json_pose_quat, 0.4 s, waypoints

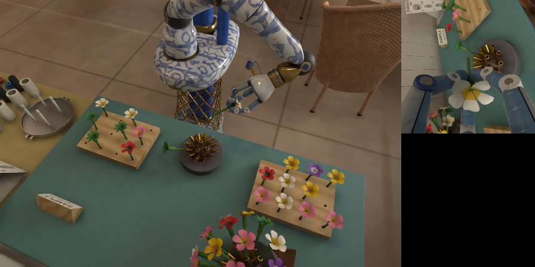R 352 313 233, 46 -71 -54, -13 54 -83, 7, tips 0 -10 145, 10 5 146, -13 6 146. Base. Camera 931 430 867, -55 -22 -81, -35 94 -1
{"arm": {"position": [0.352, 0.313, 0.233], "rotation": [0.178, -0.170, 0.860, -0.446], "gripper": 0.007, "thumb": [0.000, -0.010, 0.145], "index": [0.010, 0.005, 0.146], "middle": [-0.013, 0.006, 0.146]}, "base": [0.000, 0.000, 0.000]}

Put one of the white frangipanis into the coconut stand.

{"arm": {"position": [0.347, 0.372, 0.164], "rotation": [0.180, -0.172, 0.861, -0.444], "gripper": 0.000, "thumb": [0.000, -0.008, 0.144], "index": [-0.004, 0.004, 0.139], "middle": [0.003, 0.003, 0.138]}, "base": [0.000, 0.000, -0.001]}
